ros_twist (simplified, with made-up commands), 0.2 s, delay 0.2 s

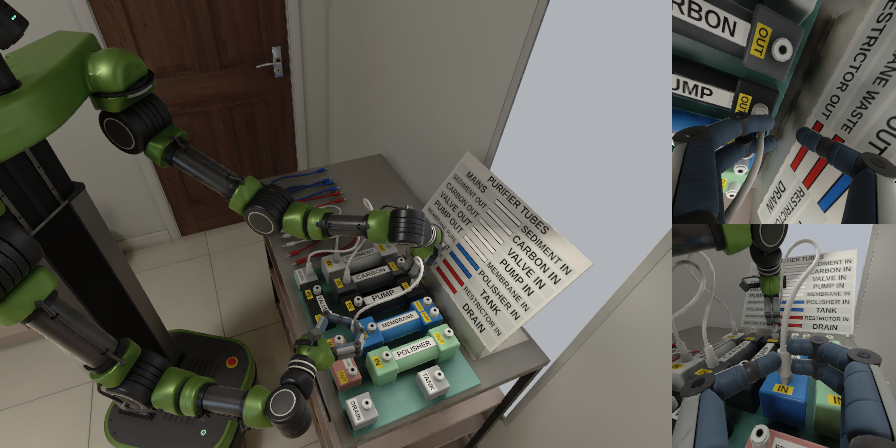R 660 -37 1002, 67 75 2, 74 -66 6, 5, tips 0 -11 126, 12 11 131, -12 12 131. L 808 176 967, 10 9 -99, 65 75 13, 20, tips 0 20 130, 12 -18 130, -12 -15 128. Base. Camera 696 -499 1757, -13 70 -70, 98 19 1

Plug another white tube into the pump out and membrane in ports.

right_twist: {linear: {x: 0.000, y: 0.000, z: 0.000}, angular: {x: 0.00, y: 0.00, z: 0.00}}
right_gripper: {position: 0.000}
right_thumb: {thumb_x: 0.000, thumb_y: 0.000, thumb_z: 0.000}
right_index: {index_x: 0.000, index_y: 0.000, index_z: 0.000}
right_middle: {middle_x: 0.000, middle_y: 0.000, middle_z: 0.000}
left_twist: {linear: {x: 0.000, y: -0.001, z: -0.013}, angular: {x: 0.00, y: 0.00, z: 0.00}}
left_gripper: {position: 0.034}
left_thumb: {thumb_x: 0.000, thumb_y: 0.000, thumb_z: 0.000}
left_index: {index_x: 0.000, index_y: 0.000, index_z: 0.000}
left_middle: {middle_x: 0.000, middle_y: 0.000, middle_z: 0.000}
cmd_vel: {linear: {x: 0.000, y: 0.000}, angular: {z: 0.00}}
